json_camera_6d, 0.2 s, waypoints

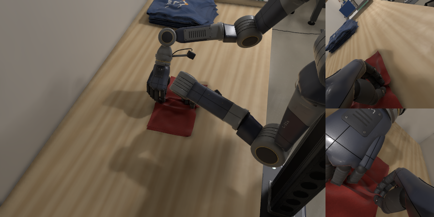R 1 -43 1026, 3 65 76, -32 73 -61, 0, tips 16 41 123, 21 55 125, 4 54 125, -13 51 122, -27 53 109. L 118 -15 999, 2 65 76, -32 72 -61, 0, tips 16 -40 123, 21 -59 124, 5 -51 125, -12 -52 121, -27 -53 109. Base. Camera 778, -3 -65 -76
{"right": {"position": [0.001, -0.043, 1.026], "rotation": [0.949, 0.222, -0.225, -0.315, 0.728, -0.608], "gripper": 0.000, "thumb": [0.016, 0.041, 0.123], "index": [0.021, 0.055, 0.125], "middle": [0.004, 0.054, 0.125], "ring": [-0.013, 0.051, 0.122], "little": [-0.027, 0.053, 0.109]}, "left": {"position": [0.118, -0.015, 0.999], "rotation": [0.948, 0.227, -0.221, -0.316, 0.725, -0.612], "gripper": 0.000, "thumb": [0.016, -0.040, 0.123], "index": [0.021, -0.059, 0.124], "middle": [0.005, -0.051, 0.125], "ring": [-0.012, -0.052, 0.121], "little": [-0.027, -0.053, 0.109]}, "base": [0.000, 0.000, 0.000]}

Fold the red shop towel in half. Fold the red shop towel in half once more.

{"right": {"position": [0.001, -0.044, 1.025], "rotation": [0.948, 0.225, -0.223, -0.316, 0.726, -0.611], "gripper": 0.016, "thumb": [0.015, 0.029, 0.124], "index": [0.021, 0.064, 0.125], "middle": [0.004, 0.064, 0.125], "ring": [-0.013, 0.060, 0.122], "little": [-0.027, 0.065, 0.109]}, "left": {"position": [0.118, -0.016, 0.997], "rotation": [0.949, 0.223, -0.221, -0.313, 0.728, -0.609], "gripper": 0.016, "thumb": [0.015, -0.029, 0.124], "index": [0.021, -0.065, 0.125], "middle": [0.004, -0.062, 0.124], "ring": [-0.013, -0.060, 0.122], "little": [-0.027, -0.065, 0.109]}, "base": [0.000, 0.000, 0.000]}
